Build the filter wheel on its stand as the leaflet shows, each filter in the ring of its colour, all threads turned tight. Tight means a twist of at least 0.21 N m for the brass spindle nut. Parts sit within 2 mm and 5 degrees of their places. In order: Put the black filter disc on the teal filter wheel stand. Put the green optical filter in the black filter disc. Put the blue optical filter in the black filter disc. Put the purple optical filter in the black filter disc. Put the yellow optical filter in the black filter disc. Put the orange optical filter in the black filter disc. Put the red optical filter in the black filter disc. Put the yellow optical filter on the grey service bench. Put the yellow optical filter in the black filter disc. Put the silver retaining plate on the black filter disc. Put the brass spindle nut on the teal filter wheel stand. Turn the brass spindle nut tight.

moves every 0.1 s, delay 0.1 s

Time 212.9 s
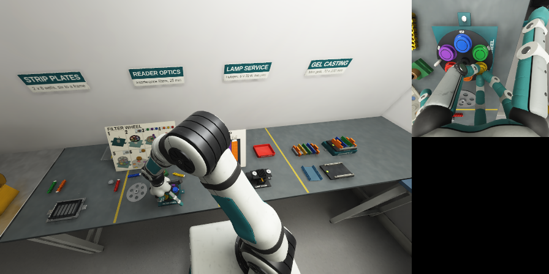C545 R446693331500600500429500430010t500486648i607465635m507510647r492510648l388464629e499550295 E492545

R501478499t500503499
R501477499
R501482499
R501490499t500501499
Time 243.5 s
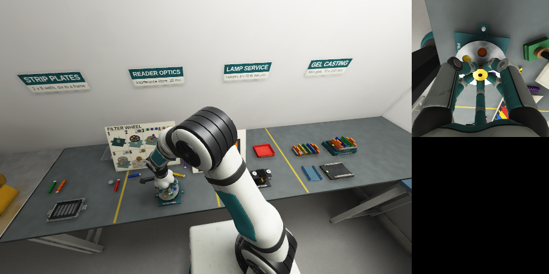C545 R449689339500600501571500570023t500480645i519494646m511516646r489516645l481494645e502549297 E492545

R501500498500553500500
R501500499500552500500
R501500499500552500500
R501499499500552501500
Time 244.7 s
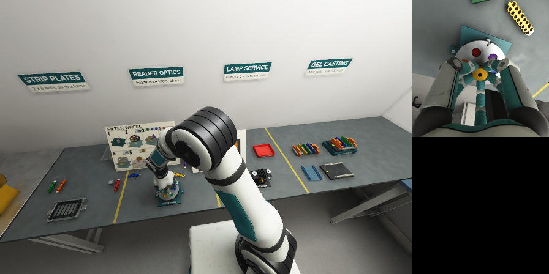C545 R449689339500600500588500453024t500479646i520494646m512516646r489516646l480494646e502549298 E492545

Rt500499500r499501500
R502500499500496500500i501499500m500501500l499499500
R502499499500478500500t500497500i503499500m502503500r498502500l497498500
R501499499500459500500
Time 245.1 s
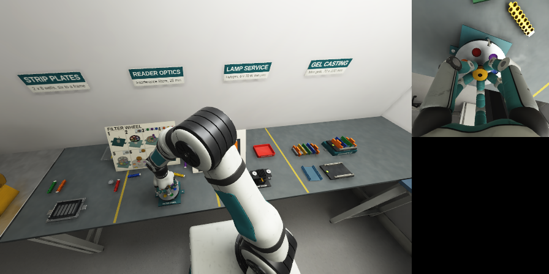C545 R449689339500600500591500458027t500477646i522494646m513517646r488517646l479493646e502550298 E492545

R501499499500450500500t500497499i502499500
R501499500500448500500t500499500r499502500l499500500
R501499500500448500500i501499500m501502500r498502500l499500500
R501499499500448500500t500499501i501499500m501502500r498502500l498500500
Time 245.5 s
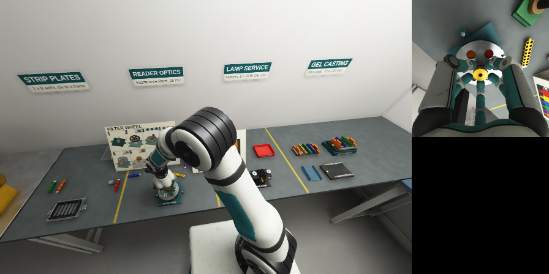C545 R449689339501600500595499531033t500474645i524493646m514520646r486519646l477492645e502550298 E492545

R501499499499448500500r498502501l498499501
R501499499499448500500t500499501i501499501
R501499500500448500500m501501501
R501499499500447501500i501500500
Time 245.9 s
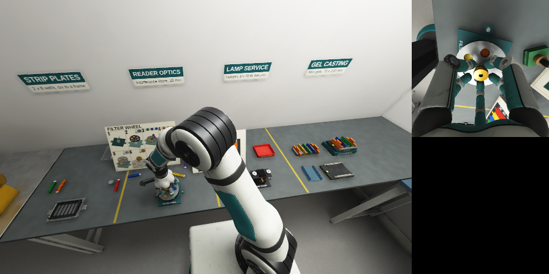C545 R449690339501600500546500589037t500473646i525492647m515521646r484522647l475492646e502550298 E492545

R501499499500447500500
R501499499500448500500
R501499499500448500500
R502499500500448500500
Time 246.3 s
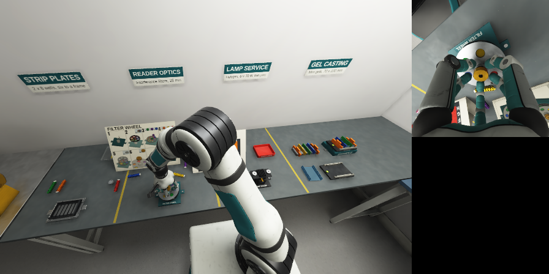C545 R449690339500600500469500595038t500473647i526492646m516522647r484522647l474491646e502550298 E492545

R501498500500448500500
R501498499500448500500
R501499499500448500500
R501499499500448500500
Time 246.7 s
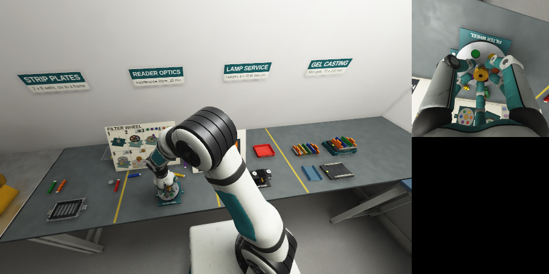C545 R449689339500600500411500545038t500473647i526492646m516522647r484522647l474491646e502549298 E492545

R501499499500448500500
R501499499500448500500
R501499499500448500500
R501499499500448500500
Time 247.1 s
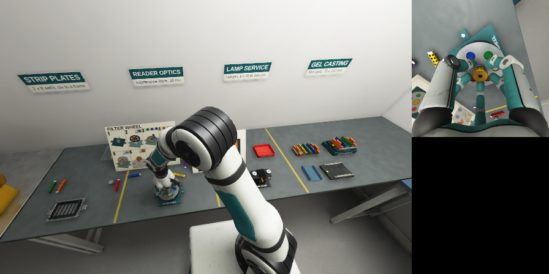C545 R449689339500600500408500460038t500473647i526492646m516522647r484522647l474491646e502549298 E492545

R501499499500448500500
R501499499500448500500
R501499499500448500500
R501499499500448500500
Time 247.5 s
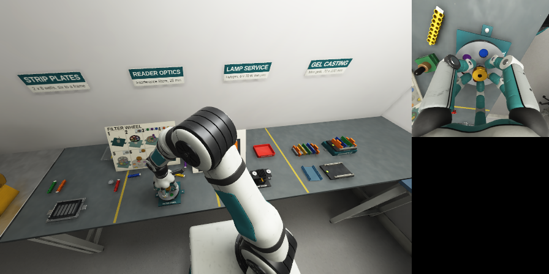C545 R449689339500600500454500411038t500473647i526492646m516522647r484522647l474491646e502550298 E492545

R501499499500447500500
R501499500500447500500
R502499500500448500500
R502499499500462501500
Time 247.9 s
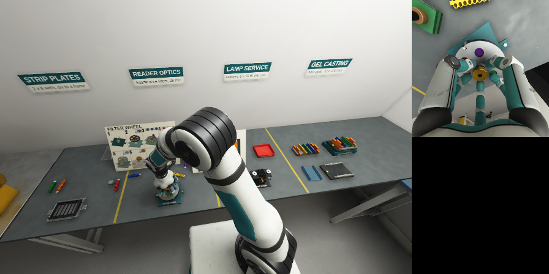C545 R449689339501600500531500405038t500473647i526492646m516522647r484522647l474491646e502550298 E492545

R501499499500483501500
hold
hold
R501499499500499500500m499499500
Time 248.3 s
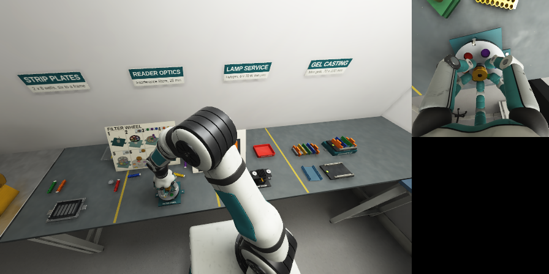C545 R449689339500600500553500415038t500473647i526492646m516522647r484522647l474491646e502550298 E492545

R501499499500492500500t500504500i497501500m497496500r502497500l503501500
R501500499500487500500t500505500i496501500m497495500r503496500l504502500
R501500499500490500500t500505500i496501500m496495499r503496500l504502500
Rt500505500i496501500m497496499r503496500l505502500
